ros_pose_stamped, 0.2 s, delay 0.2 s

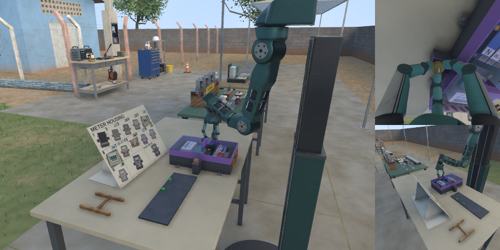R 363 -202 76, 1 11 -99, 10 99 11, 19, tips 0 -18 151, 17 10 152, -14 8 151. Base. Camera 7 1110 646, 34 -88 -34, -93 -36 0
pose: {position: {x: 0.3634, y: -0.2019, z: 0.0762}, orientation: {x: 0.051, y: 0.997, z: 0.056, w: 0.004}}
gripper: {position: 0.0190}
thumb: {thumb_x: 0.0000, thumb_y: -0.0176, thumb_z: 0.1513}
index: {index_x: 0.0169, index_y: 0.0097, index_z: 0.1519}
middle: {middle_x: -0.0142, middle_y: 0.0082, middle_z: 0.1512}
base: {forward: 0.0000, left: 0.0000, turn_left: 0.000}

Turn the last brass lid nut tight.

pose: {position: {x: 0.3611, y: -0.1993, z: 0.0766}, orientation: {x: 0.138, y: 0.989, z: 0.058, w: 0.007}}
gripper: {position: 0.0293}
thumb: {thumb_x: 0.0000, thumb_y: 0.0156, thumb_z: 0.1290}
index: {index_x: -0.0226, index_y: -0.0130, index_z: 0.1168}
middle: {middle_x: 0.0241, middle_y: -0.0138, middle_z: 0.1156}
